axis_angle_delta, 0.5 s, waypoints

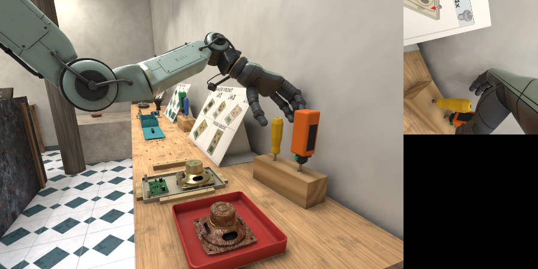R 734 264 195, 26 -57 -78, 91 41 0, 88, tips 19 3 149, 28 110 150, 5 110 150, -16 111 146. Base. Camera 514 -307 310, 1 97 -26, 100 -2 -4

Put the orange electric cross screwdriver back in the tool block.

position: -0.9 1.7 4.3; rotation: -0.64 -0.33 0.70 8.0; gripper: 9.0; thumb: 0.0 -0.1 0.0; index: 0.0 0.1 0.0; middle: 0.0 0.1 0.0; ring: 0.0 0.1 0.0
base: 0.0 0.0 0.0
